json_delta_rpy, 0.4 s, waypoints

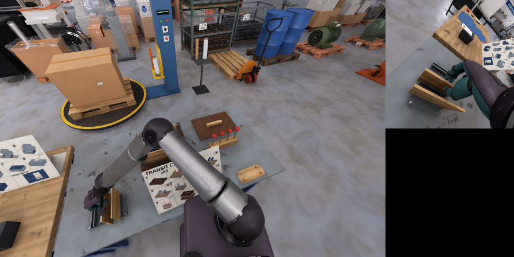R 174 605 924, 0 0 -100, -30 96 0, 18, tips 16 30 124, 24 62 125, 6 62 126, -10 40 66, -22 39 59. Base. Camera 18 153 1700, 63 -4 -77, -6 -100 0

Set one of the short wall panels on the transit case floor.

{"arm": {"position": {"x": 0.8, "y": 0.3, "z": -9.6}, "rotation": {"roll": 0.1, "pitch": -0.1, "yaw": 0.0}, "grip": 0.04, "thumb": {"thumb_x": -0.5, "thumb_y": 6.1, "thumb_z": 0.0}, "index": {"index_x": 0.0, "index_y": -8.1, "index_z": 0.1}, "middle": {"middle_x": 0.0, "middle_y": -9.4, "middle_z": 0.0}, "ring": {"ring_x": 0.0, "ring_y": -0.1, "ring_z": -0.9}, "little": {"little_x": 0.2, "little_y": -0.1, "little_z": 0.0}}}
